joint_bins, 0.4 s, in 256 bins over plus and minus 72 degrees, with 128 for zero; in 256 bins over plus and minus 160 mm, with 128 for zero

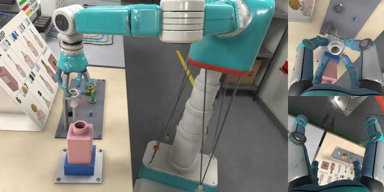R joints 103 26 -54 109 -70 104 -161, 282 -5 358, 0 0 -100, 0 100 0, 126, tips 0 -73 123, 72 0 123, 0 72 123, -72 0 123. L joints 68 89 -78 89 -80 76 -76, 443 525 163, 0 0 -100, 0 -100 0, 43, tips 0 28 123, 28 0 123, 0 -28 123, -28 0 123. Torso joints 470. Base. Camera 137 1101 591, 12 -82 -56, -96 -24 14

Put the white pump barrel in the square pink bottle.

128 128 128 128 128 128 128 255 128 128 128 128 128 128 128 128 128 128 128 128 127 127 128 128 128 127 128 63 128 124 129 125 128 130 128 131 130 131 128 130 128 128 128 128
